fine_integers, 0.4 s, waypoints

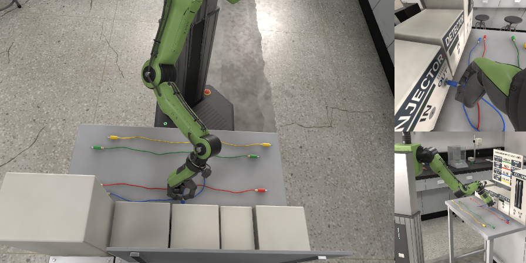R 446 -547 39, 52 -22 -82, -67 -70 -24, 0, tips 17 36 107, 19 53 108, 6 43 74, -10 41 66. Base. Camera 601 -743 1008, -28 37 -88, 69 72 9
44640,-54682,3941,-27329,12077,-9305,0,1730,3597,10653,1881,5343,10837,610,4338,7412,-1018,4067,6617,0,0,0

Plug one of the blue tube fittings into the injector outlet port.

44652,-54712,3946,-27313,12071,-9287,0,1824,4421,10199,2093,4464,10274,613,4344,6895,-1017,4072,6106,7,-1,-3
